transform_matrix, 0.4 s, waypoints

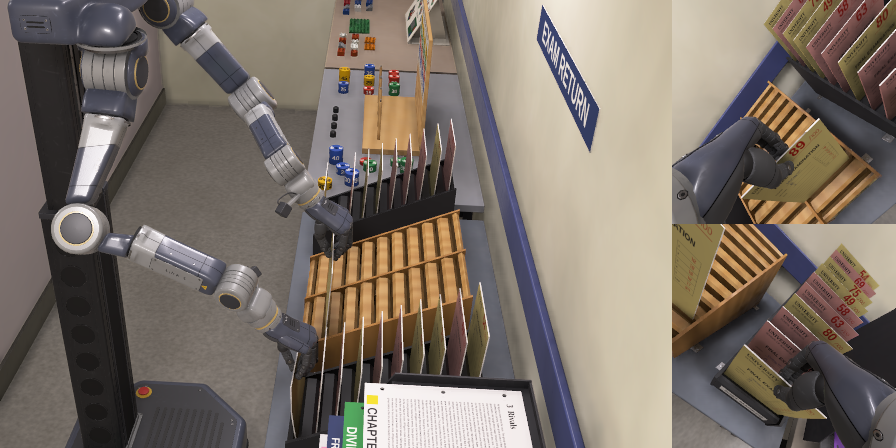R 439 -380 898, 0 0 -100, 99 11 0, 0, tips 15 39 124, 21 52 126, 4 51 126, -13 48 122, -27 49 110. L 493 -106 988, 0 12 -99, -98 20 2, 0, tips 15 -39 124, 20 -53 125, 4 -50 125, -13 -47 122, -27 -50 110. Base. Camera 546 -1626 2014, -3 85 -53, 100 5 3
right matrix: -0.108 0.994 0.004 0.439 0.994 0.108 0.004 -0.380 0.004 0.005 -1.000 0.898; gripper: 0.000; thumb: 0.015 0.039 0.124; index: 0.021 0.052 0.126; middle: 0.004 0.051 0.126; ring: -0.013 0.048 0.122; little: -0.027 0.049 0.110
left matrix: -0.196 -0.981 0.002 0.493 -0.974 0.195 0.118 -0.106 -0.116 0.021 -0.993 0.988; gripper: 0.000; thumb: 0.015 -0.039 0.124; index: 0.020 -0.053 0.125; middle: 0.004 -0.050 0.125; ring: -0.013 -0.047 0.122; little: -0.027 -0.050 0.110
base: 0.000 0.000 0.000

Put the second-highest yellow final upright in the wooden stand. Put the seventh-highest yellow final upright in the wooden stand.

right matrix: -0.097 0.995 0.001 0.438 0.995 0.097 -0.004 -0.380 -0.004 0.000 -1.000 0.898; thumb: 0.016 0.051 0.121; index: 0.021 0.043 0.122; middle: 0.004 0.048 0.124; ring: -0.012 0.045 0.120; little: -0.027 0.048 0.110
left matrix: -0.179 -0.984 0.003 0.493 -0.979 0.179 0.094 -0.111 -0.093 0.014 -0.996 0.973; thumb: 0.015 -0.049 0.120; index: 0.020 -0.048 0.123; middle: 0.004 -0.048 0.124; ring: -0.013 -0.046 0.121; little: -0.027 -0.049 0.110
